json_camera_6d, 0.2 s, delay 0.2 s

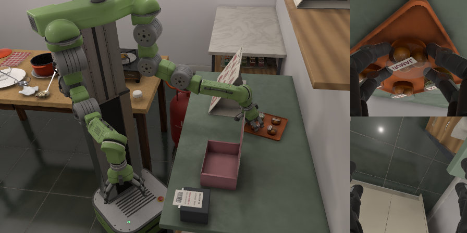R -195 302 1217, 6 82 56, 98 -16 13, 126, tips 19 -74 146, 18 74 147, -18 74 146, -18 -74 147. L 431 45 1683, 42 62 66, -37 -55 75, 42, tips 19 28 146, 18 -29 146, -18 -30 147, -18 29 147. Base. Camera 1098, -4 -79 -61
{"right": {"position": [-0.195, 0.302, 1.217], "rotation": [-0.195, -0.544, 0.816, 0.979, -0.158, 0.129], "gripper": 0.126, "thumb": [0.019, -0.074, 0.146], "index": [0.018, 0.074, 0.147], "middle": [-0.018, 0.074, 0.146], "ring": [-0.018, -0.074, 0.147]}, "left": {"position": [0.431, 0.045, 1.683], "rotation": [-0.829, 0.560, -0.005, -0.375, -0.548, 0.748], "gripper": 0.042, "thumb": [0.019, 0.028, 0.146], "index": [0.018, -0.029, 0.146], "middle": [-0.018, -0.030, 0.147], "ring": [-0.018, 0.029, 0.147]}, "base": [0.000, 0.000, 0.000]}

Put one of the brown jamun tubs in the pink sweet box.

{"right": {"position": [-0.194, 0.302, 1.217], "rotation": [-0.195, -0.545, 0.815, 0.979, -0.158, 0.129], "gripper": 0.126, "thumb": [0.019, -0.074, 0.147], "index": [0.018, 0.074, 0.146], "middle": [-0.018, 0.074, 0.146], "ring": [-0.018, -0.074, 0.146]}, "left": {"position": [0.429, 0.026, 1.668], "rotation": [-0.829, 0.559, -0.004, -0.374, -0.550, 0.747], "gripper": 0.025, "thumb": [0.019, 0.018, 0.144], "index": [0.018, -0.014, 0.143], "middle": [-0.018, -0.013, 0.142], "ring": [-0.018, 0.014, 0.142]}, "base": [0.000, 0.000, 0.001]}
